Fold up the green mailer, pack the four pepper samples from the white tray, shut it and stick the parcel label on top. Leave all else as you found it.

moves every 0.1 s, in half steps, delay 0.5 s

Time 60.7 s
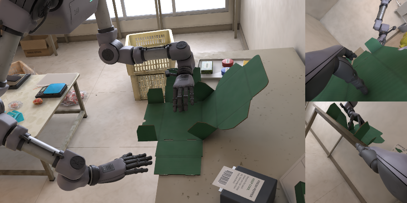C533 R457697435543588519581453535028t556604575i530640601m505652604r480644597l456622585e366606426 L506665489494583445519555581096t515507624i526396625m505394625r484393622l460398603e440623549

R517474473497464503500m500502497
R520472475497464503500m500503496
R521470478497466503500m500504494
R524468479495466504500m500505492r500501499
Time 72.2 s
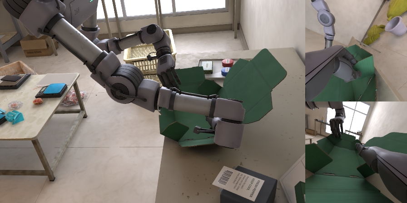C533 R526667452477588541532467589027t556604575i530640601m505651606r480645597l456620588e463605436 L501657515529590467527525593002t515463625i521446626m505446625r489449622l471448610e418622561

R467514503499498498500l500501496 L524512501498500522500t504471485i498519491m500510495r500501500l500501500
R470518500498496494500 L524514501499500520500t504472486
R476518499498496494500l500499499 L519512499500500515500
R485512500500498496500l500500498 L513512499500500511500m500511494
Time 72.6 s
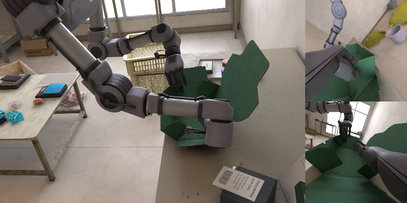C533 R521667452478589541531467589027t556604575i530640601m505651606r480645597l456621587e455610437 L506658515517593467523529593000t515460623i521447625m505447625r489450622l471449610e429623564

R493506499 L506508500
R496504500500500500500l500501500
Rl500500501 L500504500
Rl500500502
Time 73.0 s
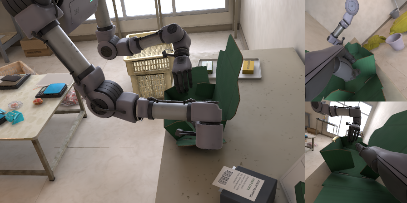C533 R515670453481590540528466590027t556604575i530640601m505651606r480645597l456622583e448614438 L510660515501594467518533593000t515458623i521446625m505446625r489451622l471450610e439624565

Rl500499503
Rl500499503 L500506500t505469483i498523489m500513493
L504510500t505465480i498525487m500514492
Rl501497503 L511514500t505465479
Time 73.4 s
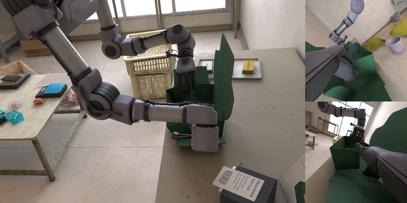C533 R514670453482590540528466590027t556604575i530640601m505651606r480645597l455624582e447615438 L511661514498594467517533593000t515458623i521446625m505446625r489452622l471450610e440624565

R496504500 L513518499
L513518499i498526486m500515491
R496504502 L513520499
L513520499
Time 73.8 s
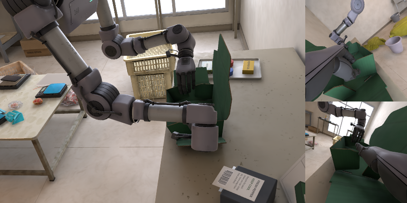C533 R514670453483590540527466590027t556604575i530640601m505651606r480645597l455624583e447615438 L512661514498594467517533593000t515458623i521446625m505446625r489452622l471450610e441624565

R496504502l500500501 L511518500
L506514500t505467481m500516490
L504510500
Rl501498503 L502508499
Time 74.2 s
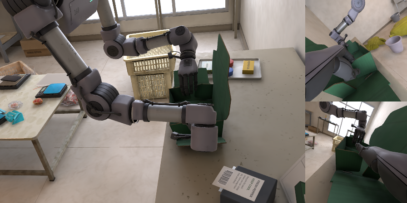C533 R513670453482590540527466590027t556604575i530640601m505651606r480645597l456622585e446615438 L514664514498594467517533593000t515457622i521446625m505446626r489452622l471450610e444624565

R497504499
hold
Rl501498502
hold
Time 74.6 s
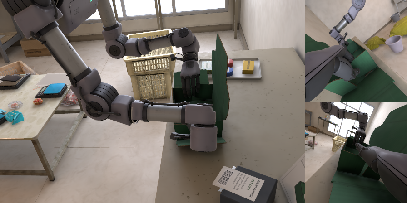C533 R513670453483590540527466590027t556604575i530640601m505651606r480645597l455623584e446615438 L516666514498594467517533593000t515457622i521446625m505445626r489452622l471450610e445623565

R498506501499500503500 Lt504469483
R499510503499500498500 Lt504472485i498525487
R502516506499502492500 Lt504473486i498524488
R502522506497504488500 Lt503474487i498523488m500515491
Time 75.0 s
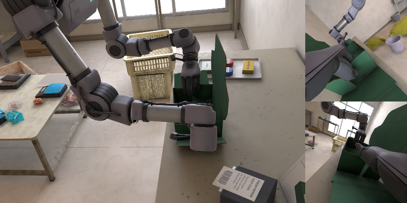C533 R513670453483590540527465590027t556604575i530640601m505651606r480645597l456622585e446615438 L516666514498594467517533593000t515457622i521446625m505445626r489452622l471450610e445623565

R501526508495504489500 Lt503475488
R498522512498504494500 Li498522489
R497516519
R496512521
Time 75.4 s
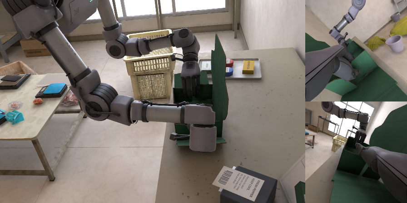C533 R514671453487591539526465590027t556604575i530640601m505651606r480645597l456622585e445616438 L516666514498594467517533593000t515457622i521446625m505446626r489452622l471450610e445623565

R498512522 Lt502480491i499518492m500512493
R496512517 Lt501492497i499507497m500505497
Rt500501500l501497504 Lt500501500i500499500m500499500
Lr500499500l500499500
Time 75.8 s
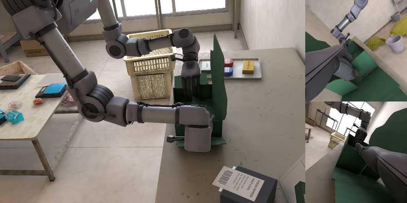C533 R515673455496592538525464590027t556604575i530640601m505651606r480645597l456623584e441617440 L516666514498594467517533593000t515457622i521446625m505446626r489452622l471450610e445623565

Lt500501500r500498500l500498500
Lt500501500i500500499m500500499
Lt500503500i500498500m500498500r500497500l499497500
Lt500508500i501493499m500493499r499492500l498493500
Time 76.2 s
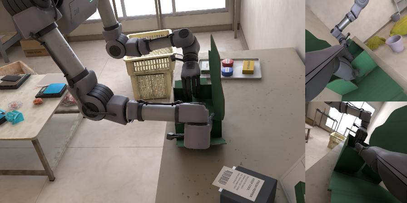C533 R515673458496592538525464590027t556604574i530640601m505651606r480645597l456622585e441618442 L516666514498594467517533593000t515459623i521444626m505444626r489451622l471450610e445623565

Lt500514501i501489500m500490500r499485501l498489500
Lt500513501i501489500m500489499r498483500l497487500
Lt500508501m500493500r499489499l498491500
Li500498500m500497500l498493500
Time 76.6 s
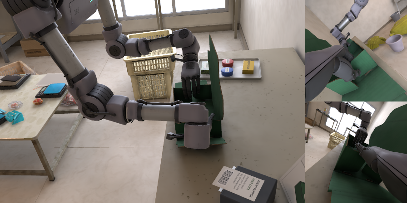C533 R515673458496592538525464590027t556604574i530640601m505651606r480645597l456622585e441618442 L516666514499594467517533593002t515460623i521443625m505443626r489449622l471448610e445624564

Rl501498503 L499496503500502500500r500499500l499496500
L496462506500504500500t500503500i500497500m500497500r500496500l499494500
L492424512500508500500t500507500i501493500m500494500r499493500l498492500
Rl501498503 L494408526502504499500m500494500r499493500
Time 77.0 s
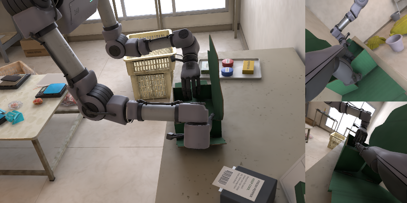C533 R515673458496592538525464590027t556604574i530640601m505651606r480645597l456622585e441618442 L516666514499594467517533593027t515474624i522432625m505432625r487432622l468435610e445624564

Rl501497503 L499412544504498500500t500501500i500499500m500499500r500499500l500499500
Rl501497504 L507430569509488505500t500502500i500499500m500498500r500499500l500499500
L512452588511480506500t500505500i500496500m500495500r500496500l499496500
Rl501498502 L515472600514478507500t500509500i501491500m500491500r499491500l498492500
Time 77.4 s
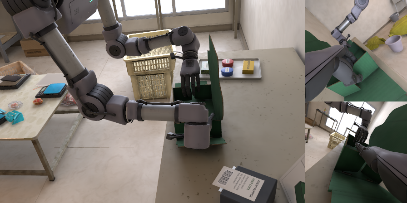C533 R515673458496592538525464590027t557604574i530640601m505651606r480645597l456622585e441618442 L515659515499594467520533592034t515477624i523428625m505428625r487428621l467428610e445623566

Rt499500500l501496504 L510484602515482505500t500501500i500499500m500499500r500499500l500499500
Rl501494506 L503496602519490503500t500502500i500499500m500499500r500499500l500499500
Rt499500500l500500499 L497506603522496500500t500504500i500497500m500497500r500497500l499497500
Rt499500500 L494512602522500500500t500508500i501492500m500492500r499492500l498492500
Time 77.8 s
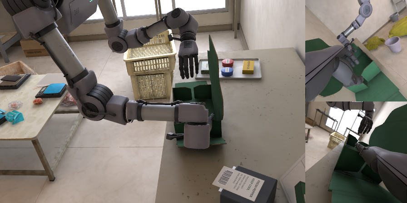C533 R515673458496592538525464590027t556604574i530640601m505651606r480645597l456622586e441618442 L517644527499596472513528595042t515481624i523425625m505424625r487424622l466424610e447621583

Rt498500500l499503495 L493514598522500500500t500509500i501491500m500491500r499491500l498492499
Rt500500501l500502496 L495512582517500499500
Rt501499500l500501496 L496508564513500499500l499498499
Rt501500500l500501496 L497506536508500499500
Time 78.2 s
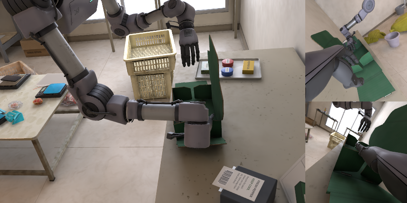C533 R515673458496592538525464590027t556604574i530640601m505651606r480645597l457618591e441618442 L518643549499599485504515599051t515486624i523420625m505420625r486420622l465420610e448609609

Rt499500500 Ll500499500
Rt498500500l500502497
Rl500501500
Rt499500501l500500501 L498500501
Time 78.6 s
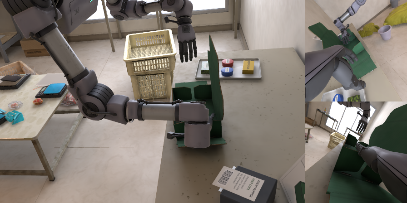C533 R515673458495592538525464590027t555604574i530640601m505651606r480645597l456621586e441618442 L518645568500600497504503600068t515495624i524412625m505411625r485411622l463412609e448596625

Rt503500501
R496510502
R500510500l501499502
R503508501t501500500
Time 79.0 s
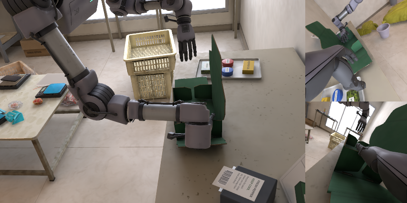C533 R515673458494592538526464590026t552604574i530640601m505651606r480645597l455623583e442617442 L518645568500600498504502600069t515495624i524412625m505411625r485411622l463411609e447594626

R504508500l501498503
R505508502
hold
R501508502500500504500l501498503
Rl500500501
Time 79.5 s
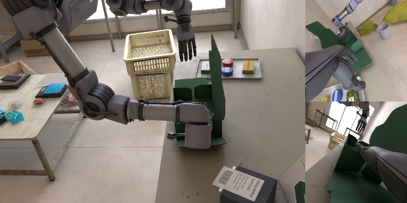C533 R515674458494592538526464590027t556604575i530641601m505651605r480645597l456623583e442617442 L517645568500600498504502600069t515495624i524412625m505411625r485411622l463411609e447594626

Rt498501500l500500501
Rl501498503 L501500482494502500500
L507502443483508501500
Rt500499500 L512504409474512500500
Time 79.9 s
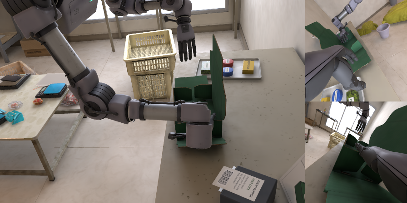C533 R516673458495592538525464590027t557603574i530641601m505651605r480645597l456622585e443617442 L517645568500600498504502600069t515495624i524412625m505411625r485411622l463411609e447594626

Rt501500500 L513502395471512499500
Rt499500500 L512502398473512498500
L514504397471512499500
L515510399474512500500
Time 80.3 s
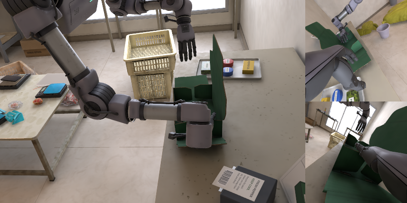C533 R516673458495592538525464590027t556604574i530641600m505651605r480645597l456622585e443617442 L518645564500600493506507600069t515495624i524412625m505411625r485411622l463411609e448599621

L514520401478514498500
Rt499500500 L511534405483516496500
Rt500500501 L510552409491516495500
Rl500499501 L507550423498512494500
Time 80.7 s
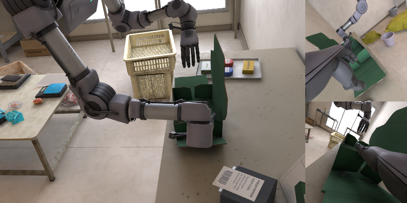C533 R516673458495592538525464590027t555604574i530641600m505651605r480645597l456622586e443617442 L520646541499596473515527595069t515495624i524412625m505411625r485411622l463411609e451614599

L504530442
Rt501500500 L500508463
L500500468
Rt501500500i500500499 L500500470500500500500
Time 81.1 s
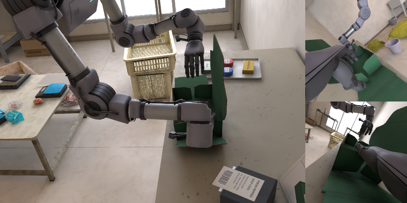C533 R516673458495592538525464590026t554604574i530641600m505651605r480645597l456622586e443617442 L523651523497592462524538589069t515495624i524412625m505411625r485411622l463411609e455621575

Rt501500500 L500502474
Ri500500499 L500502485
Ri501504495l500500501
L499482503503496501500
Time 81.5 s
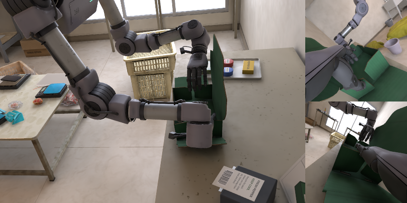C533 R516673458495592538525464590027t556604575i530641600m505651605r480645597l456622586e443617442 L523656511497592462529537588069t515495624i524412625m505411625r485411622l463411609e456622562

Rt499500500 L496442512510490503500
Rl501497503 L492422534515484505500
Rl501497503 L487436564515480505500
L481464590513480505500
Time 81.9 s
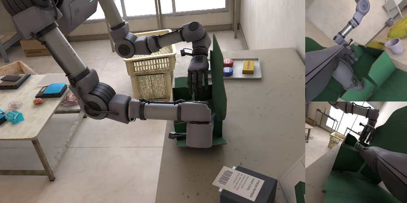C533 R516673458495592538525464590026t556604574i530638603m505651605r480645597l456622586e443617442 L523657507497592462529538588069t515495624i524412625m505411625r485411622l463411609e456622558

Rt499500500l500500499 L478480604509480507500
Rt500500501l500501499 L480490608509482505500
Rt501500500 L483496606512486504500
Rl500499501 L486502603514490503500
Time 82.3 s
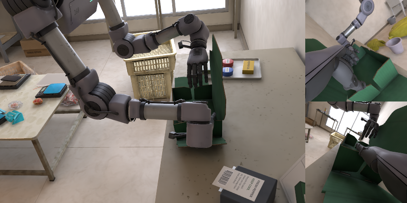C533 R516673458495592538525464590026t555604574i530640601m505651605r480645597l456621587e443617442 L523644513499595469519531593069t515495624i524412625m505411625r485411622l463411609e454622563

Rl500499501 L491508605518494501500
L493512604520498501500
L493516604522500500500
Rl500499502 L496514595520502501500
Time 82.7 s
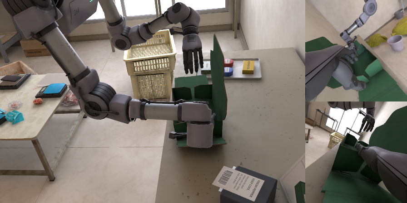C533 R516673458494592538525464590026t555604574i530640601m505651605r480645597l456622585e443617442 L519641535499597477506523597069t515495624i524412625m505411625r485411622l463411609e448618592

Rt500499501 L496510575517500499500
Rl500499502 L497506546510500498500
Rl500499501 L497504523
Rl501500500
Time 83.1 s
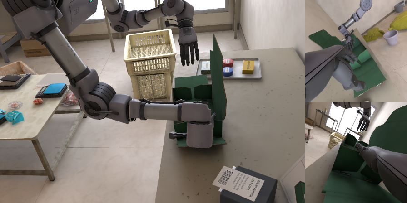C533 R516673458495592538525464590026t555604574i530640601m505651605r480645597l456622585e443617442 L517644557500599490503510599069t515495624i524412625m505411625r485411622l463411609e447603617

Rt499500500l500499501
hold
Rt500501500
hold
